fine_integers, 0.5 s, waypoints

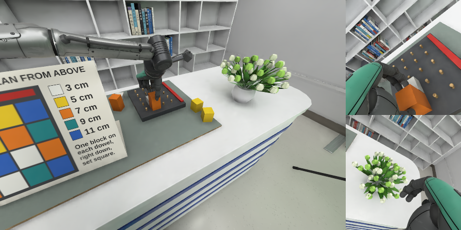R 579 -468 402, -1 1 -100, 98 20 -1, 63, tips 15 8 125, 24 86 126, 6 85 125, -10 40 66, -21 39 59. L 692 78 108, 7 4 -100, -87 -49 -8, 40, tips 15 -19 124, 24 -74 125, 6 -74 125, -10 -43 56, -22 -42 51. Base. Head 0 22. Camera 245 0 386, 75 0 -66, 0 -100 0
57901,-46768,40249,-19809,-24214,38,6273,1497,777,12472,2364,8569,12556,603,8531,12531,-1006,3984,6586,-2147,3928,5949,69224,7822,10789,-26548,15489,-576,4027,1456,-1869,12425,2390,-7398,12546,636,-7394,12538,-1042,-4256,5603,-2177,-4207,5107,0,0,0,-2,3759

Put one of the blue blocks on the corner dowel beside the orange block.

57903,-46767,40249,-19809,-24214,37,6293,1504,759,12471,2374,8532,12554,601,8546,12534,-1015,4019,6499,-2079,3933,5893,68924,9581,18407,-26255,16087,-481,6208,1454,-833,12426,2389,-8547,12547,638,-8542,12540,-1035,-4139,6350,-2130,-4034,5527,9,-22,0,-6,3761
